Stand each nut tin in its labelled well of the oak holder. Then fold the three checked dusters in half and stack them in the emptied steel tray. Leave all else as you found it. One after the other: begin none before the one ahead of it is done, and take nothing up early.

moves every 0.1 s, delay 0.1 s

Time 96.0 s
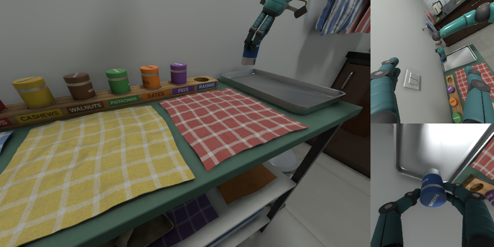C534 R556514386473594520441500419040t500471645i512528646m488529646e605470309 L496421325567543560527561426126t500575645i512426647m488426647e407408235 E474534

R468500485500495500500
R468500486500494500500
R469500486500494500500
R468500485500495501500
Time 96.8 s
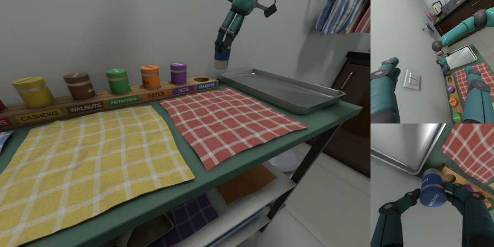C534 R528514373470594516454501411040t500471645i512528646m488529646e598474313 L496421325567543560527561426126t500575645i512426647m488426647e407408235 E474534

R470502486500495500500
R477507490500496500500
R485513494
R493514498500499501500
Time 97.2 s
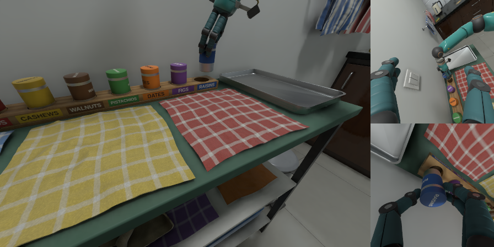C534 R517516368469594514460500408040t500471645i512528646m488529646e593477315 L496421325567543560527561426126t500575645i512426647m488426647e407408235 E474534

R497511500
R499506500500500500500
hold
hold
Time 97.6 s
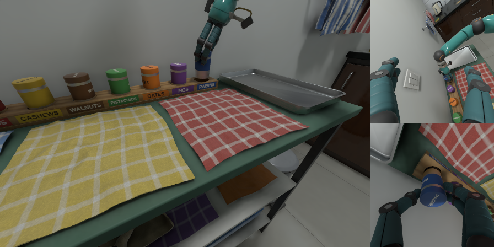C534 R515520367469594514460500408040t500471645i512528646m488529646e592478315 L496421325567543560527561426126t500575645i512426647m488426647e407408235 E474534

hold
R501500500
R501502499
R500503499
R500504500
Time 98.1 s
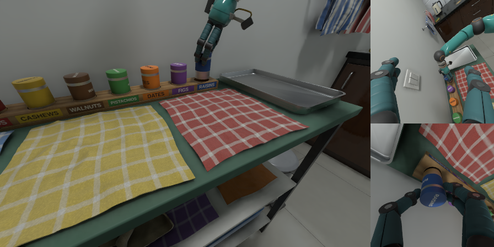C534 R515521367469594514460500408040t500471645i512528646m488529646e593479315 L496421325567543560527561426126t500575645i512426647m488426647e407408235 E474534

R500505500
R500505500
R500505500
R500505500
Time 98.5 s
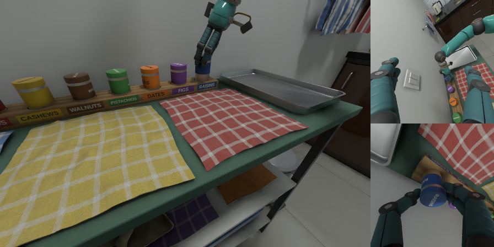C534 R515523367469594514460500408040t500471645i512528646m488529646e593480315 L496421325567543560527561426126t500575645i512426647m488426647e407408235 E474534

R500504500
R500504500
R500505500
R500505500
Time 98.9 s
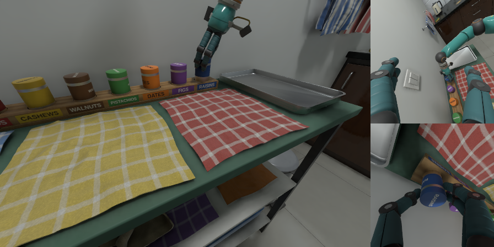C534 R515525367469594514460500408040t500471645i512528646m488529646e593481315 L496421325567543560527561426126t500575645i512426647m488426647e407408235 E474534

R500505500
R500505500
R500505499
R500505499
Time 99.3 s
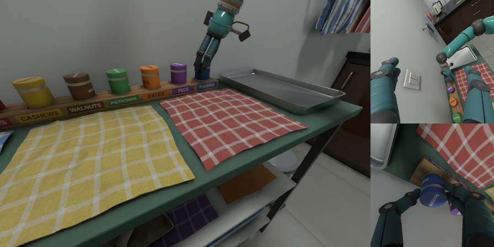C534 R515527367468594514460500408040t500471645i512528646m488529646e593482314 L496421325567543560527561426126t500575645i512426647m488426647e407408235 E474534

R500500500
hold
R500500500
hold
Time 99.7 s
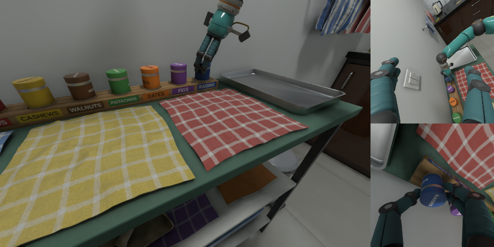C534 R515528367469594514460500408040t500471645i512528646m488529646e593481315 L496421325567543560527561426126t500575645i512426647m488426647e407408235 E474534

hold
hold
Rt500512498i500491498m500490498
Rt500504499i500497499m500497499
Rt500499500i500501500m500501500
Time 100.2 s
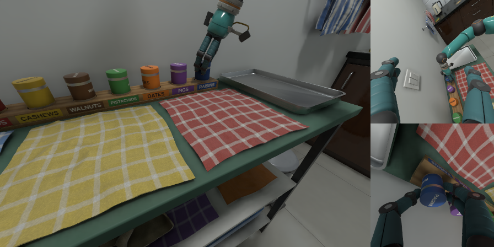C534 R515527367469594514460500408041t500471645i512528646m488529646e593481314 L496421325567543560527561426126t500575645i512426647m488426647e407408235 E474534

Rt500498500i500502500m500502500
Rt500497500i500503500m500503500
Rt500497500i500504500m500504500
Rt500491500i500510500m500509500
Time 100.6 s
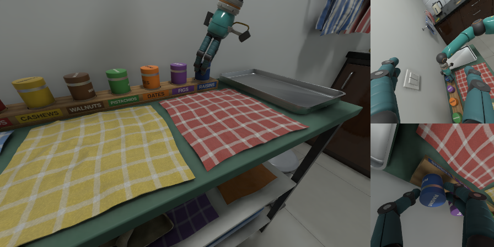C534 R515527367469594514460500408047t500467645i512531646m488532646e593481314 L496421325567543560527561426126t500575645i512426647m488426647e407408235 E474534

hold
hold
hold
hold
hold
